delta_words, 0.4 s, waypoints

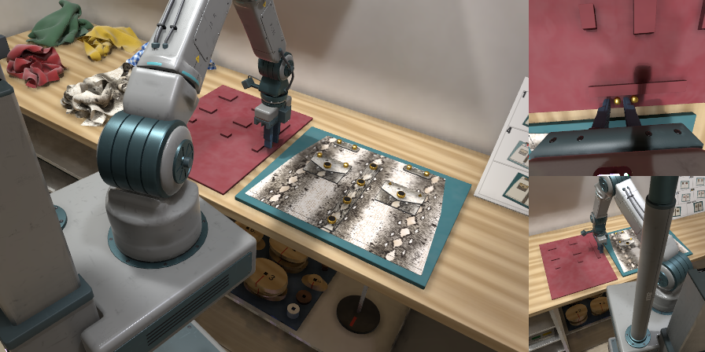R 45 685 1012, 0 100 0, 55 0 84, 23. Base. Camera 712, 2 62 78, 100 -4 0

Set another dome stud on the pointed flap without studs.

R down 4 tipaway 0 close 23 B500500500
